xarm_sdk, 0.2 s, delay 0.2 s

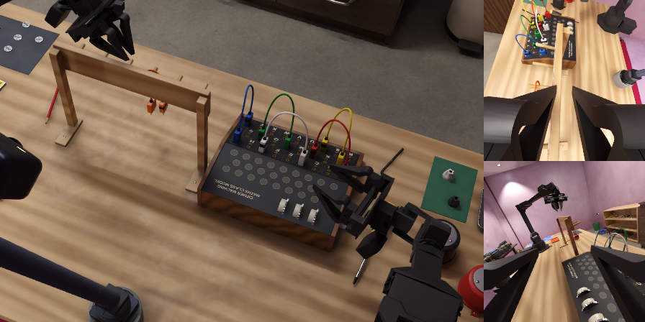R 349 -243 228, 6 100 -2, 96 -6 -26, 66. L 366 205 296, -5 -62 -78, -98 -12 16, 19. Camera -344 -409 1271, 51 25 -82, 50 -87 4
right.set_servo_cartesian([348.9, -242.8, 228.3, -94.8, -74.9, 1.2])
right.set_gripper_position(850)
left.set_servo_cartesian([366.4, 205.4, 295.6, 168.7, -37.1, -76.3])
left.set_gripper_position(248)

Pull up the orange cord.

right.set_servo_cartesian([348.9, -242.8, 228.2, -95.1, -74.9, 1.5])
left.set_servo_cartesian([407.6, 220.1, 285.5, 168.9, -21.3, -82.5])
left.set_gripper_position(255)
